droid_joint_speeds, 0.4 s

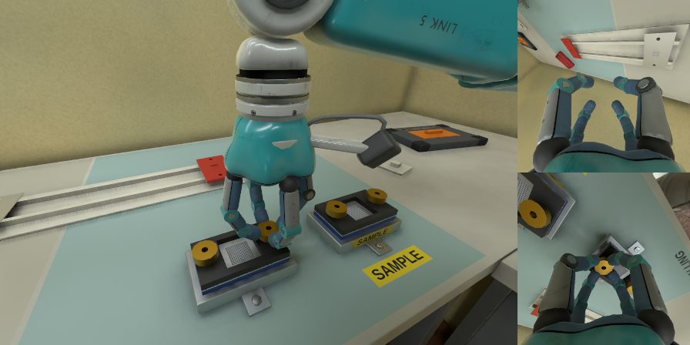R joints 66 25 -64 109 -109 100 164, 356 -41 49, 0 0 -100, -29 96 0, 20, tips 0 -17 122, 16 0 122, 0 16 122, -16 0 122. L joints 64 104 -69 133 -87 30 -173, 418 308 182, 52 -46 -72, -56 45 -69, 41, tips 0 28 123, 27 0 123, 0 -27 123, -27 0 123. Torso joints 452. Base. Head -6 29. Camera 167 -10 222, 87 -10 -48, -11 -99 0

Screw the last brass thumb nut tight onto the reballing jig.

[0.07, 0.04, -0.07, 0.00, 0.06, -0.09, -0.73, 0.82, 0.000, -0.039, 0.018, 0.061, 0.000, 0.033, 0.000, 0.056, 0.030, -0.058, 0.000, 0.031, 0.00, 0.00, 0.00, 0.00, 0.00, 0.00, 0.00, 0.67, 0.000, 0.000, 0.000, 0.000, 0.000, 0.000, 0.000, 0.000, 0.000, 0.000, 0.000, 0.000, 0.000, 0.000, 0.000, 0.000, 0.00, 0.00]
